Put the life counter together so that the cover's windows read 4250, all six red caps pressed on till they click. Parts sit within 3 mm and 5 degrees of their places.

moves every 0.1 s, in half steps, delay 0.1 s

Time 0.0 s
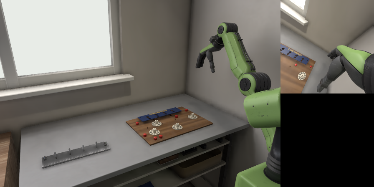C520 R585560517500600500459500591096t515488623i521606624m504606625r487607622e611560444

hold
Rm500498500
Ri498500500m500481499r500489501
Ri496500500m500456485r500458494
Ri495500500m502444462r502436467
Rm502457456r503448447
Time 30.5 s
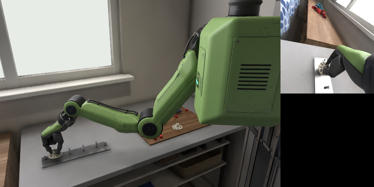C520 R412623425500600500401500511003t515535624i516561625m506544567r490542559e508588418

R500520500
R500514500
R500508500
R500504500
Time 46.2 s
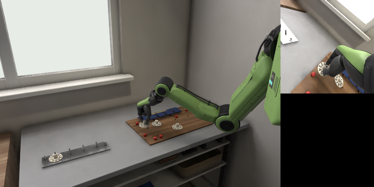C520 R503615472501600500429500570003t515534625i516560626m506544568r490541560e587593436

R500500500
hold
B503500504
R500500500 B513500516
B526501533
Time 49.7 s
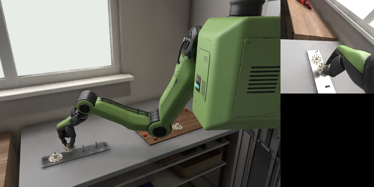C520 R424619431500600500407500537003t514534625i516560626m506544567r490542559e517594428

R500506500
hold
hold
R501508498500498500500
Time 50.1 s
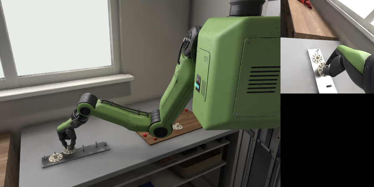C520 R424621431500600500407500537003t514534625i516560626m506544567r490542559e518594428

R501520498500496500500t501508498
R500524500
R500520500
R500514500
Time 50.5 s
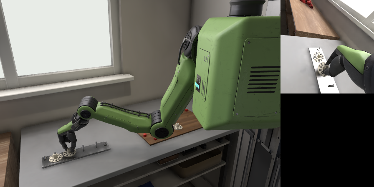C520 R424624431500600500407500536003t514534625i516560626m506544567r490542559e518595428

R500508500
hold
hold
hold
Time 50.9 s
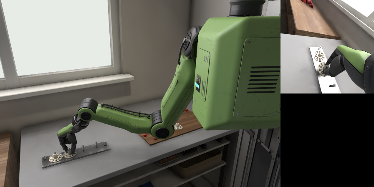C520 R424626431500600500407500536003t514534625i516560626m506544567r490542559e519595428

Rt501504499i501496499
Rt500501500i500499500
Rt500498500i500502500
Rt500497500i500503500
Rt500496500i500504500
Rt500493500i499507500m500500502r500499502
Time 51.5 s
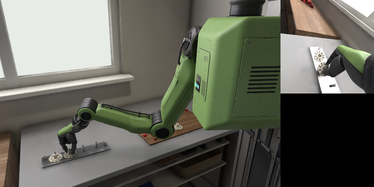C520 R424626431500600500407500536006t514532625i516562626m506544567r490542559e519595428

Rm500500505r500499504
Ri499504499m500500505r500499505
Rt501498499m500500505r500499505
Rm500500502
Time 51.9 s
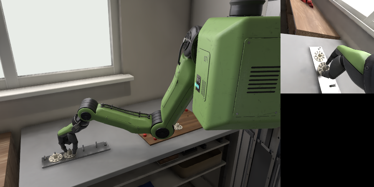C520 R424626431500600500407500536015t514526625i515568626m506544571r490541562e519595428

Rm500500502
Rr500500501
R507500503500502500500
R517500507500504500500m500500501
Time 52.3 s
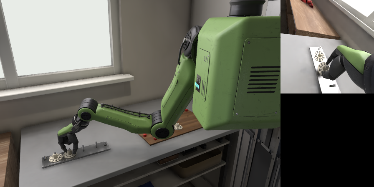C520 R425626431500600500407500536016t515525624i515569625m506544573r490540566e519595428

R521500507
R513500499
R505500493500498500500
R497500492
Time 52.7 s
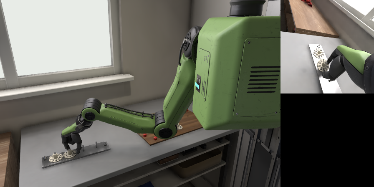C520 R428626431500600500407500537017t515525624i515569625m507544574r490540566e522596429

R494500493500496500500
R495500491i501498500
R497498492500496500500
R498500490
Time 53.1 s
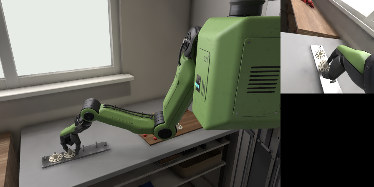C520 R427626430500600500406500535017t515525624i515570625m507544574r490540566e521596428

R499500491500496500500i500497500
R502500490
R499500491500498500500i500497500
R492500492500498500500i500496499
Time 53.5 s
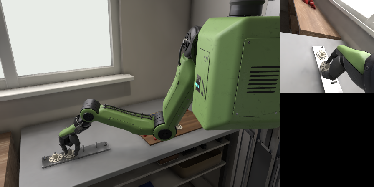C520 R427626428500600500406500533017t515525624i515570626m507544574r490540566e521596426

R488500503500500500500
R489500517500506500500i500499499
R492500523500508500500i500501500
Ri500502500
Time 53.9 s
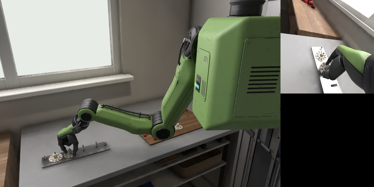C520 R424626430500600500407500536015t515525624i515567625m507544574r490540566e519595427

hold
hold
Rt500504500i500497500
R500500500
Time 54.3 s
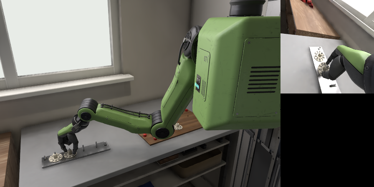C520 R424626431500600500407500536015t515525624i515568625m507544574r490540566e519595428

hold
Rt500503500i500497500
Rt500503500i500497500
Rt500503500i500497500
Rt500503500i500496500
Rt499503500
Rt499503500i500496500
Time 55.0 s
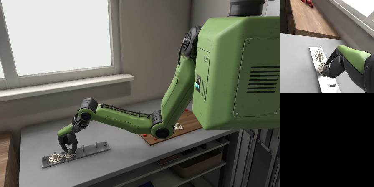C520 R424626431500600500407500536006t515532624i516561625m507544574r490540566e519595428

Rt500499500i500499500
Rt501504499i501496499m500500499r500500499
Ri501495498m500500497r500500497
R500500500503496499500t501506499
